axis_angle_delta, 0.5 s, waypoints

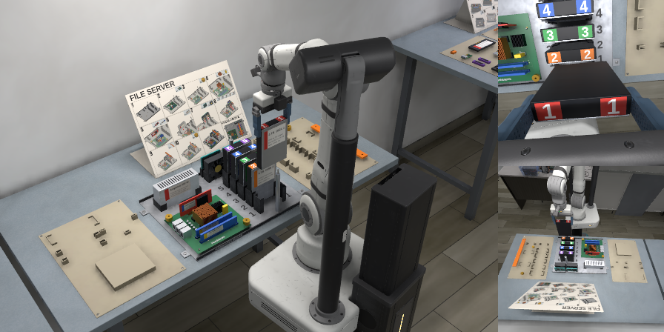R 367 -124 288, 1 0 -100, -12 -99 0, 101. Base. Camera -610 945 1208, 57 -57 -59, -71 -70 -1

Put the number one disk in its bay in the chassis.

position: -1.2 1.9 -7.7; rotation: 0.61 0.59 -0.52 0.4; gripper: 9.1
base: 0.0 0.0 0.0
